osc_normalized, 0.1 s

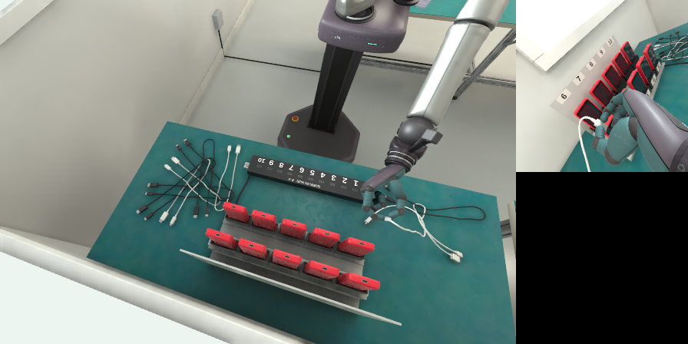R 754 214 197, 86 40 -30, 40 -91 -7, 2, tips 19 34 107, 18 56 109, 7 45 63, -10 43 56, -22 42 51. Base. Camera 985 17 754, -41 -21 -89, -35 93 -6

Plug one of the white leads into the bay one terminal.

[0.024, -0.020, 0.007, 0.017, -0.063, -0.088, 0.99, 0.000, 0.000, 0.000, 0.000, 0.000, 0.000, 0.000, 0.000, 0.000, 0.000, 0.000, 0.000, 0.000, 0.000, 0.000, 0.000, 0.000, 0.000]
